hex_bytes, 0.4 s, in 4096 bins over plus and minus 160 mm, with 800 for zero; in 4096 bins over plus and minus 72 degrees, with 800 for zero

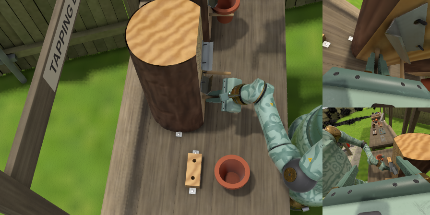R 113 852 890, -9 37 -92, -100 -5 8, 110. L -4 1237 677, -75 59 31, 11 -34 93, 11. Base. Camera 1384, -13 88 46, 99 14 0

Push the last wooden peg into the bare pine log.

8008008008008008000007F17FD7F4800800800B13800800800
